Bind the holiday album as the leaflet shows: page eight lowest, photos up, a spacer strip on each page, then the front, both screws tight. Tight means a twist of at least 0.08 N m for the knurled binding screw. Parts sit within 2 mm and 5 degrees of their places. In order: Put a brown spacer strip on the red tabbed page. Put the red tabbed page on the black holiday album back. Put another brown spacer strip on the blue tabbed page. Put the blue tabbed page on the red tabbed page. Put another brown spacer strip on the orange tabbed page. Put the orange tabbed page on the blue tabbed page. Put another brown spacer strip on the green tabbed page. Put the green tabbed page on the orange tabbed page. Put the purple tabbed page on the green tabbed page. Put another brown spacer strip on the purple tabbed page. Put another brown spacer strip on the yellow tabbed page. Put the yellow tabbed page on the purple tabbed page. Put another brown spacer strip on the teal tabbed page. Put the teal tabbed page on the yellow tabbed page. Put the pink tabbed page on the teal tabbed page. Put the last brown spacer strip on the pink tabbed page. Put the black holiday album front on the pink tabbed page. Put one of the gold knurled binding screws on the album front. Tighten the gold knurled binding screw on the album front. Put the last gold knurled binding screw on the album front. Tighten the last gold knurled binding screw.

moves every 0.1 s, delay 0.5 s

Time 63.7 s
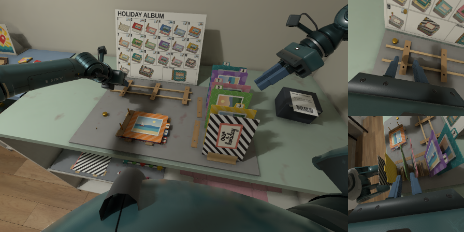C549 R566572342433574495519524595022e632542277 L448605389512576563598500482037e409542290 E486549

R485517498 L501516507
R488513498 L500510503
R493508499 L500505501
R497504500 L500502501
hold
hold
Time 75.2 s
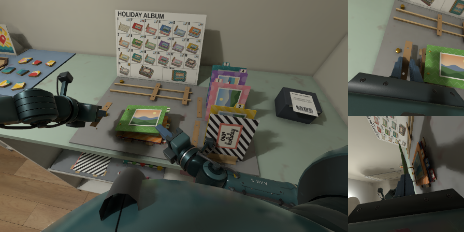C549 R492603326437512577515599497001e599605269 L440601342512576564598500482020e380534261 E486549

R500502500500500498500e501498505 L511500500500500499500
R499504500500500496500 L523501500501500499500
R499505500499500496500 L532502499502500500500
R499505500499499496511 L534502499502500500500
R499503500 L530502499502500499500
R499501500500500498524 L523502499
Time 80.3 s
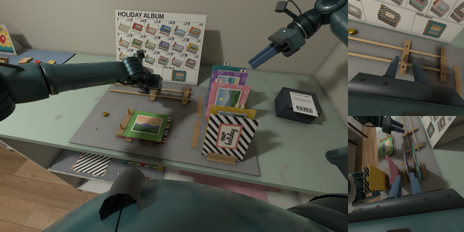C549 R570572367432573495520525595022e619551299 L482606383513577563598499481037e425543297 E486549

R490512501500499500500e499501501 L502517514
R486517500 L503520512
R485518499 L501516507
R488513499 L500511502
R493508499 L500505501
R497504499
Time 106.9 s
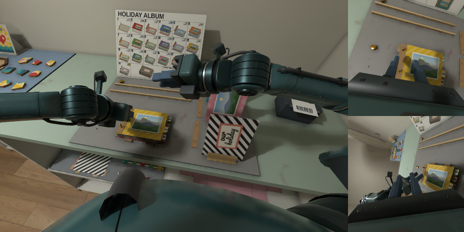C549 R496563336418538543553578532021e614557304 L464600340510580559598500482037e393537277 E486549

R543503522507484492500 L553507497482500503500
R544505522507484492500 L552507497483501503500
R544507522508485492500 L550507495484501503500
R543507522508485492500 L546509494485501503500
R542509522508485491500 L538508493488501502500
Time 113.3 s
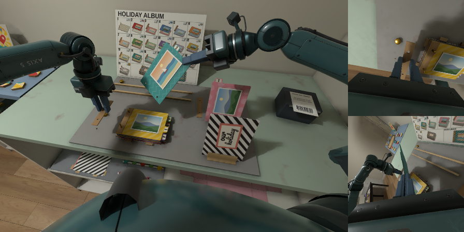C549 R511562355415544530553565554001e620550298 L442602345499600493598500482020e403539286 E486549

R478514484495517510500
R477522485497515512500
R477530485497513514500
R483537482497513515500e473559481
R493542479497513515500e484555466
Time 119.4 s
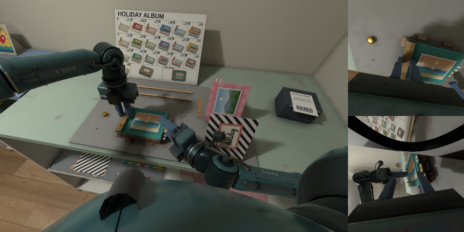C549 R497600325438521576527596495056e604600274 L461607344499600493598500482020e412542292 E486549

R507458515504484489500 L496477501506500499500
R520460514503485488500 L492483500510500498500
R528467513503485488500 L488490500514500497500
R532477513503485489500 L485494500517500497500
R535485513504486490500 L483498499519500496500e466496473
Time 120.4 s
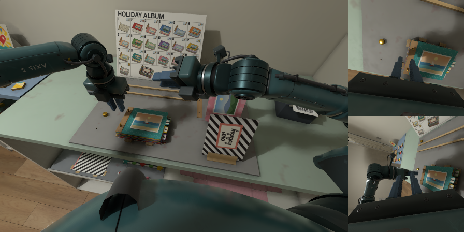C549 R496563337419536546553579531022e613561303 L455599344502599514598500482020e401537284 E486549

R540504508507484491500 L487503499515500497500
R540504507507484491500 L491502499512501498500
R541506507507484491500 L495502500507501499500
R541507507507484491500 L498501500503500499500
R541508507507484491500 L499500500
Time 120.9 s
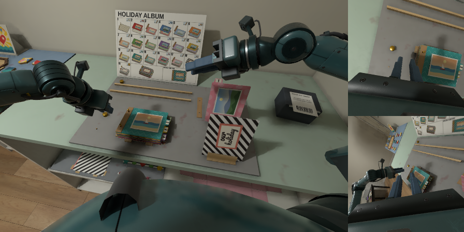C549 R517560343416546530554564554022e626547289 L445600344509588548598500482020e385540268 E486549

R540509506507484491500
R538510505507485490500
R535512504507485490500
R532514503506486490500
R529515503505487491500
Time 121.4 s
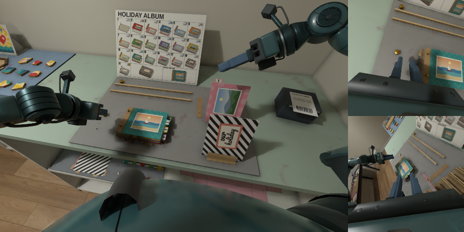C549 R539562348419557513545547576022e629545283 L441601343512577563598500481020e379544259 E486549

R523514502504490493500
R517512500503492494500
R510508500502495496500
R504503500
hold
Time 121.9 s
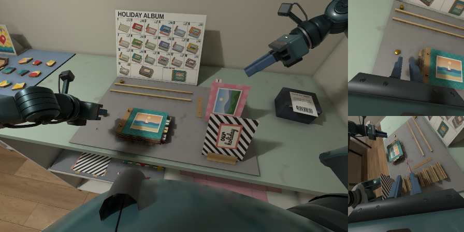C549 R560568350427569499528530591022e629545284 L441601343512577563598500481020e379545259 E486549

hold
hold
R494505499
R488511499500499501500
R485516498
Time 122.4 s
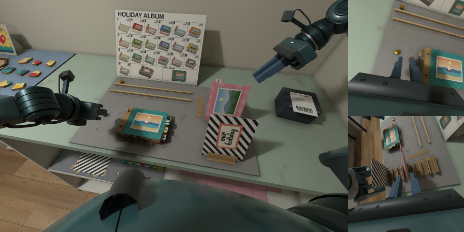C549 R568573351434575494519524595022e628546285 L441601343512577563598500481020e379545259 E486549

R485517498
R489513499
R493508499
hold
R499501500
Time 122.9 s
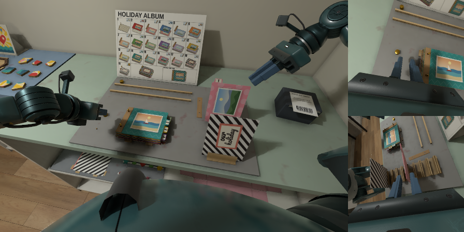C549 R564576350433574494518524595022e628546285 L441601343512577563598500481020e379545259 E486549

hold
R500500500500500500478
hold
hold
hold
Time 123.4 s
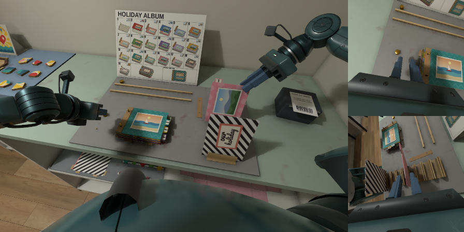C549 R560581350433574494518524595022e628548286 L441601343512577563598500481020e379545259 E486549

hold
hold
hold
hold
hold
hold
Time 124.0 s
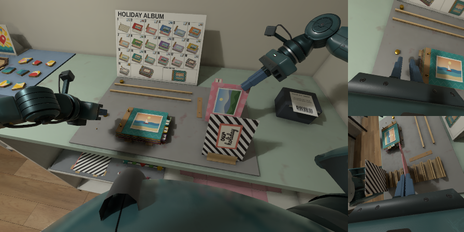C549 R560581350433574494518524595001e628548286 L441601343512577563598500481020e379545259 E486549

R500496501e500495502
R500490503e499495503
R500479506e497499506
R498474506500500501500
R488475505498504503500
R477480502496507505500
R467485498495510507500
R461488496494512509500
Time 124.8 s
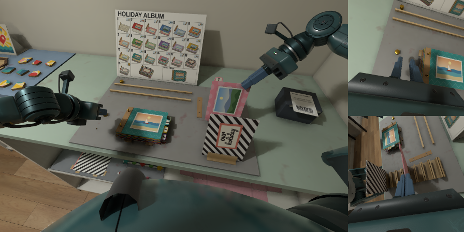C549 R560579350433574494518524595001e628546286 L441601343512577563598500481020e379544259 E486549

R458491494493513510500
R456492493493514511500
R455493493493515511500
R456494492492515510500
R457495492492515509500
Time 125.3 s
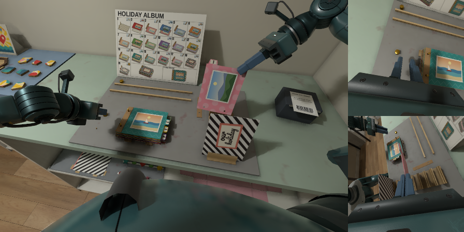C549 R551567352428569497525530592001e625547290 L441600343512577563598500481020e379544259 E486549

R460496492493515509500
R463496491493515509500e497499506
R466495491493516509500
R469495492493516509500
R472496492493516509500
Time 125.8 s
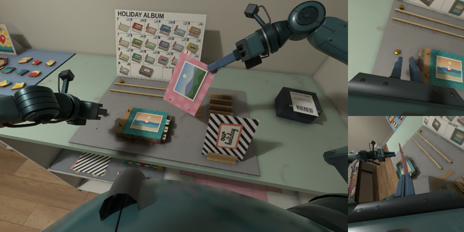C549 R527563348417555509541548578001e624549292 L441600343512577563598500481020e379544259 E486549

R474497491493516509500
R476499491493515509500
R478502492493516509500
R480506492493516510500
R481511491494516510500
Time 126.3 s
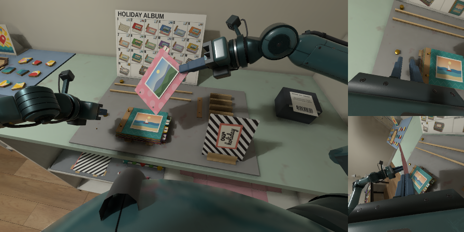C549 R508561344414544527551565556001e621549296 L441601343512577563598500481020e379544259 E486549

R481517491495516510500
R481526490497516512500
R483534488498516512500
R492540485497515513500
R503542483496514514500e494549460
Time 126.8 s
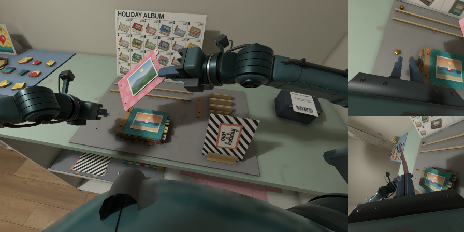C549 R495562339418535546552579532001e613557304 L441601343512577563598500481020e379544259 E486549

R515542484495512514500
R521541486495510515500
R523535490495507513500
R520527493496505511500
R513516497498504507500e509505471
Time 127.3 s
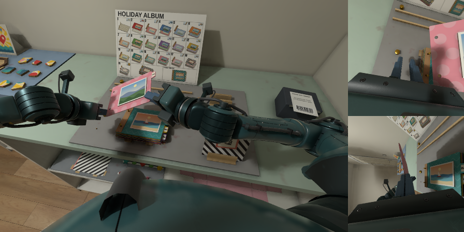C549 R486578332429523566540591512001e597587301 L441601343512577563598500481020e379544259 E486549

R506508498499502503500e502506481
Re500503492
hold
hold
hold
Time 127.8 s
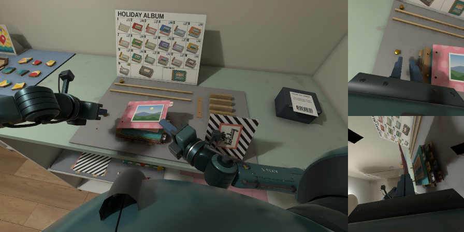C549 R496597326436513576517598498001e605598276 L441601343512577563598500481020e379544259 E486549

hold
R491500502
R483501503
R485502503
R492503501
R497503500
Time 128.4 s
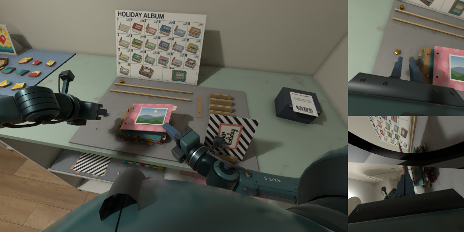C549 R498599325437512577515599497001e606600271 L441601343512577563598500481020e379544259 E486549

R500505500
R501507500
R500507500e500503492
R500505500e498505490
Re498504491
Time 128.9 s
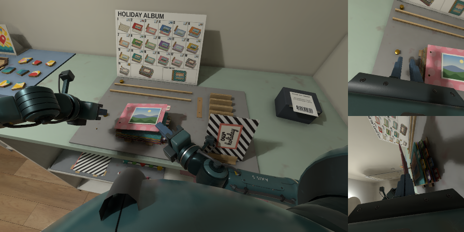C549 R492600326437512577514599497001e600603272 L441601343512577563598500481020e379544259 E486549

hold
R500500500
hold
hold
hold
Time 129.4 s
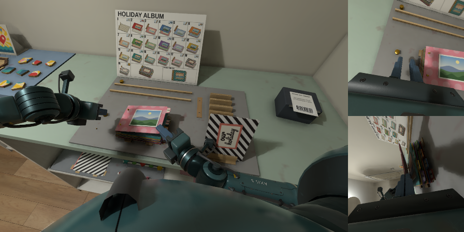C549 R492603326437512577514599497001e599605269 L441601343512577563598500481020e379544259 E486549

hold
R499493501499500495500
R498487501498500491514
R498490500499500493500
hold
R500500500500500499500
R500500500500500500515
